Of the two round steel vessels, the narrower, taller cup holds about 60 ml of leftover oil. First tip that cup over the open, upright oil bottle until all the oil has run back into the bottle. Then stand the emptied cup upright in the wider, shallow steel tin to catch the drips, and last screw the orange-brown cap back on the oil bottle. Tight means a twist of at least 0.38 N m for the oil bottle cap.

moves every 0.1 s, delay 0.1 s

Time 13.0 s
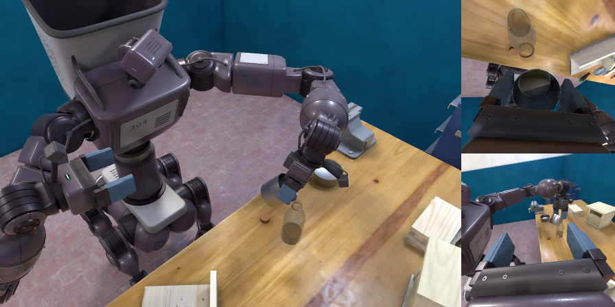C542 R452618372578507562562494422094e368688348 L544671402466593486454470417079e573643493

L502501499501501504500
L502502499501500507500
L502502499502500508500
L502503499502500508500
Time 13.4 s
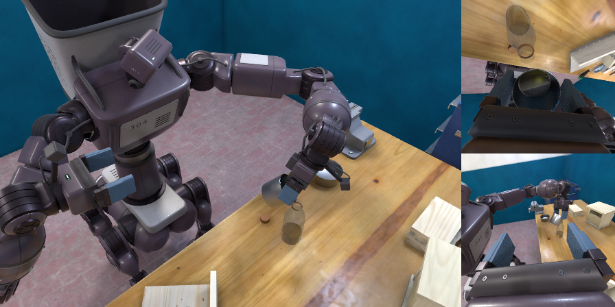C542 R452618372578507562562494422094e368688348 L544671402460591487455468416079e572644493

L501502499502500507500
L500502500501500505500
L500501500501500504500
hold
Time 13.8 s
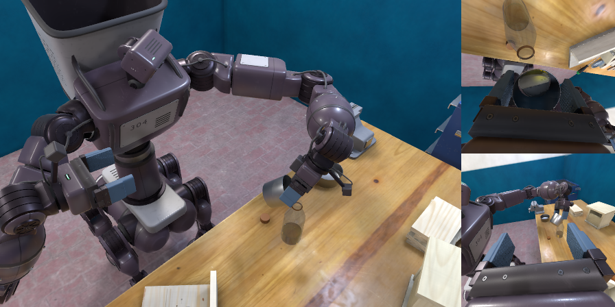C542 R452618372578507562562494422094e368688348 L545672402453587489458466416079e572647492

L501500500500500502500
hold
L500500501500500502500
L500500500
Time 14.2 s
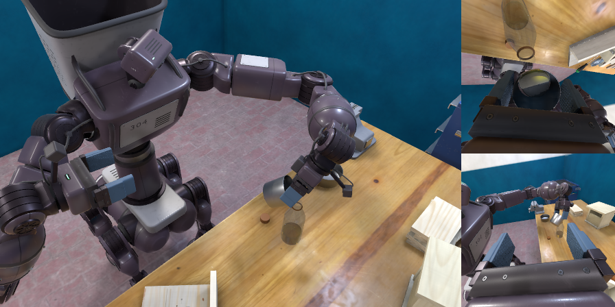C542 R452618372578507562562494422094e368688348 L545672402450586489459465416079e572647492

L500500500501500502500
hold
hold
L500499500500500501500
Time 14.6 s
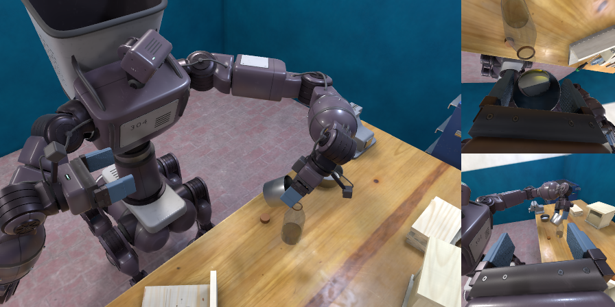C542 R452618372578507562562494422094e368688348 L545673402448585490459465416079e572648492

L501499500500500502500
L501500500501500502500
L500500500501500502500
hold
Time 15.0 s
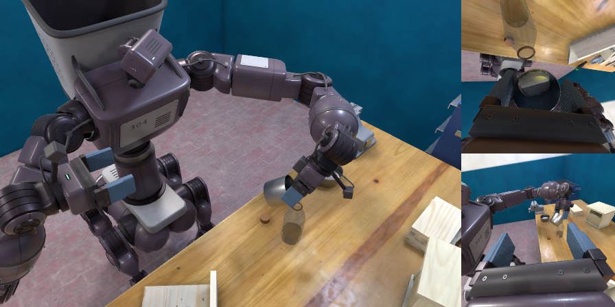C542 R452618372578507562562494422094e368688348 L545672402447584490460465416079e572648492

L500499500500500502500
L501500500500500502500
L501500500500500502500
L500500500501500502500
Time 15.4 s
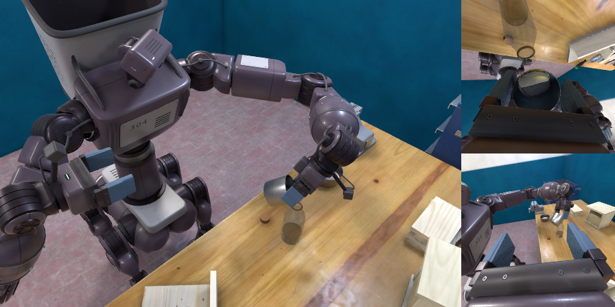C542 R452618372578507562562494422094e368688348 L545672402445583490461464415079e572648492

hold
L500500500500500502500
L500500500500500502500
hold
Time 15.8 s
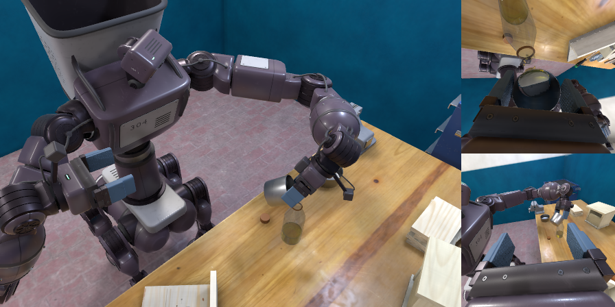C542 R452618372578507562562494422094e368688348 L545672402442581491462463415079e572649492

L500499500501500502500
hold
L501499500500500502500
L500500500500500502500
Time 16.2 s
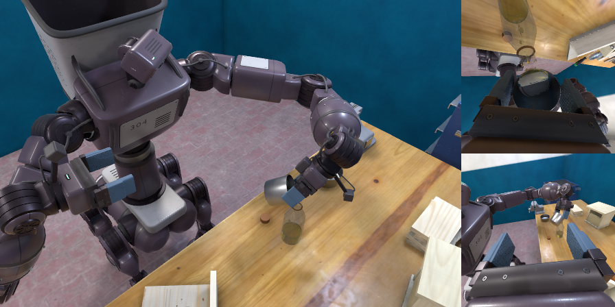C542 R452618372578507562562494422094e368688348 L545672402441580491462463415079e572649491

L500500500
L500500499501500502500
L501499499501500502500
L501499500500500502500
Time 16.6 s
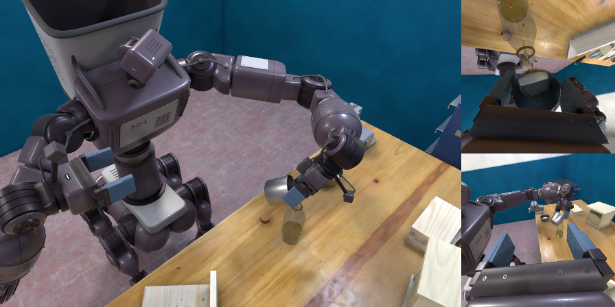C542 R452618372578507562562494422094e368688348 L546672402439579492463463415079e572650491

L500499500500500502500
L500500500500500502500
L500500500501500502500
L501500500501500502500
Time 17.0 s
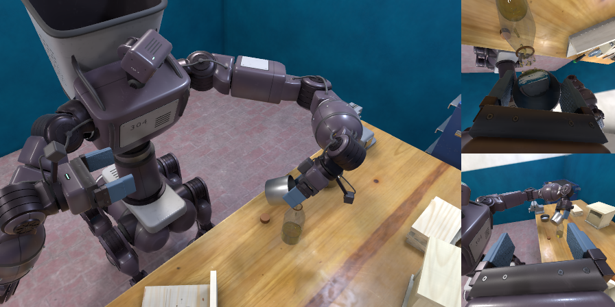C542 R452618372578507562562494422094e368688348 L546672401437577492464462415079e572650491

L501499500500500502500
L500499500500500502500
L500500500501500503500
hold
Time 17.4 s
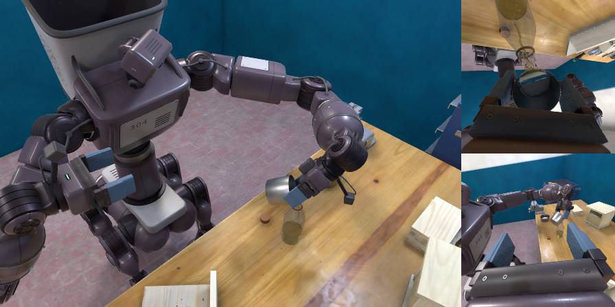C542 R452618372578507562562494422094e368688348 L546672402435575492465461414079e572651491

L501500500500500502500
L500499500500500502500
hold
L500500500501500502500
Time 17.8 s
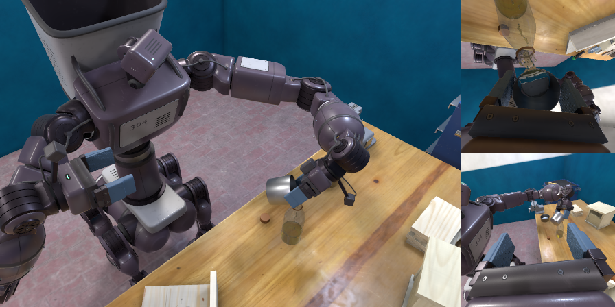C542 R452618372578507562562494422094e368688348 L546672402432573493467461414079e571652490

hold
hold
hold
hold
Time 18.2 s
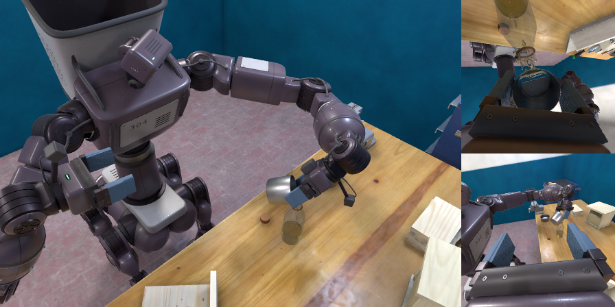C542 R452618372578507562562494422094e368688348 L546672402431572493467461414079e571652490

L500500500500500501500
hold
L501500500500500502500
L501499500501500503500
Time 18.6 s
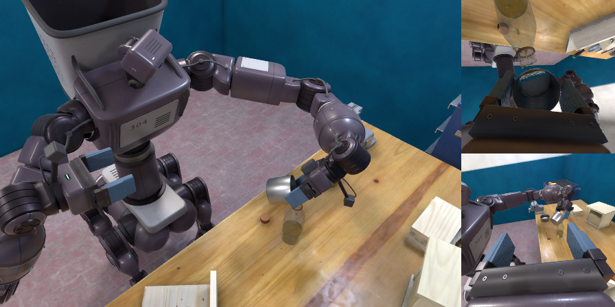C542 R452618372578507562562494422094e368688348 L546672402431572493467461414079e571652490

L501499500501500503500
L500500500501500503500
L500500500
L500500500500500502500
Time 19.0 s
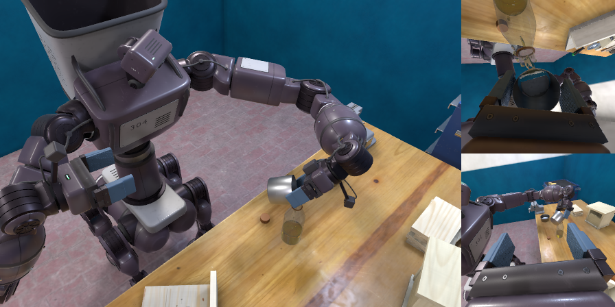C542 R452618372578507562562494422094e368688348 L546672401428569494469460414079e571653490

L501499500500500503500
L501500500501499503500
L501500500501500503500
L500500500501500503500
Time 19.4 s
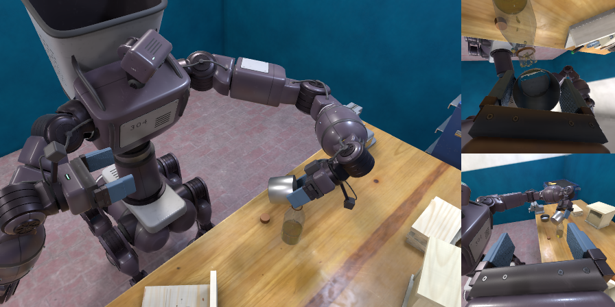C542 R452618372578507562562494422094e368688348 L547672401426566494471460413079e571654489

L500499500501500503500
L501499500500500503500
L501499500500500503500
L500500500501500503500
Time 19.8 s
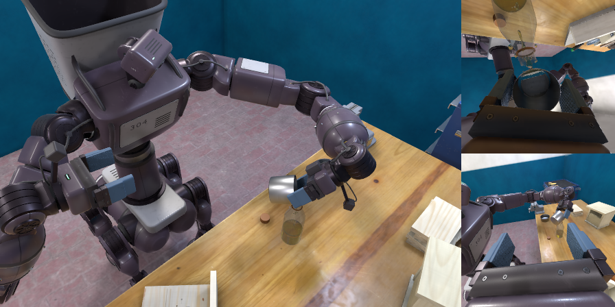C542 R452618372578507562562494422094e368688348 L547672401423563495472459413079e571655489

L500500499501500503500
L501500499501500504500
L501499500501500504500
L501499500501500504500
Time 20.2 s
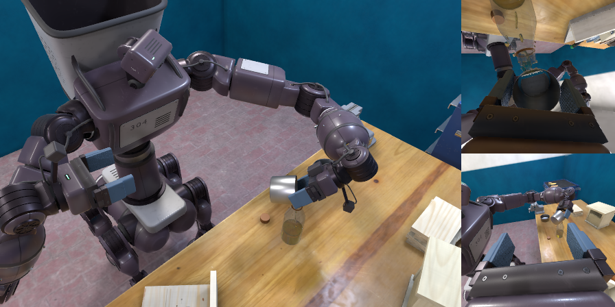C542 R452618372578507562562494422094e368688348 L547672401420560495474459412079e570656488

L500499500501500504500
L501500500501500504500
L501500500501500505500
L501500500501500505500
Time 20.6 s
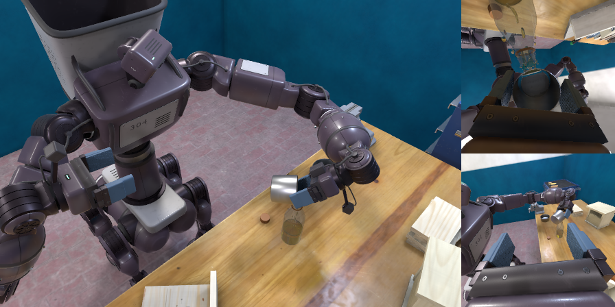C542 R452618372578507562562494422094e368688348 L548672401417555496477459412079e570657488

L501500500501500505500
L501499500501500505500
L501500499501500505500
L501500499501500506500
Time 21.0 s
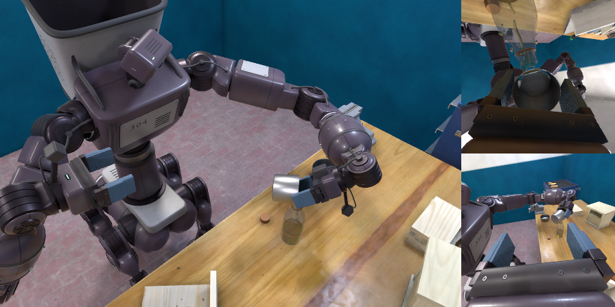C542 R452618372578507562562494422094e368688348 L548672401413549497480458411079e570658487

L501500500501500506500
L502499500501500506500
L502499500502500507500
L502499499502500508500
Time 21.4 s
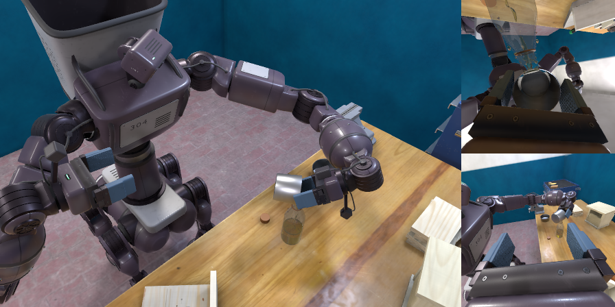C542 R452618372578507562562494422094e368688348 L549671401409542498483458411079e569660486

L502500499502500509500
L501499500502500510500
L501500500502499510500
L502499500502500510500
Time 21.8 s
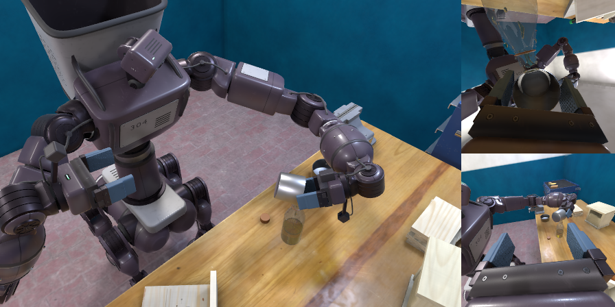C542 R452618372578507562562494422094e368688348 L549671401404530498489458410079e568663484

L502500499503500511500
L501500499503500511500
L501500500502500509500
L501499500501500506500
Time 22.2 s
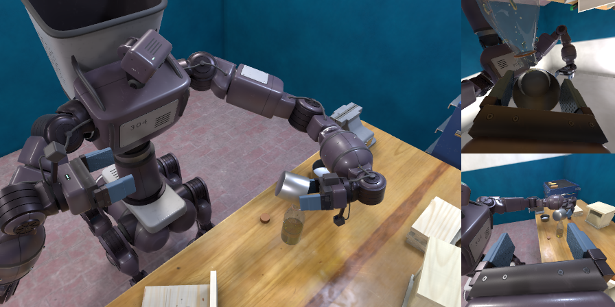C542 R452618372578507562562494422094e368688348 L550671401401515499495460408079e567667483

hold
hold
hold
hold
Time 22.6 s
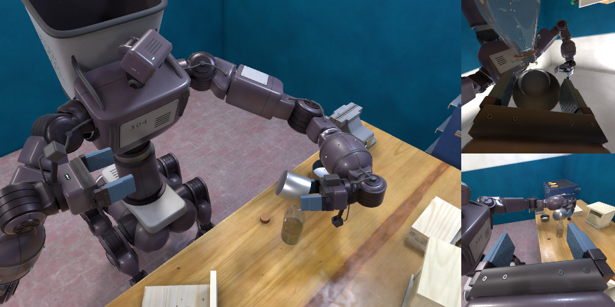C542 R452618372578507562562494422094e368688348 L550671401401512499496461408079e566668482

hold
hold
hold
hold
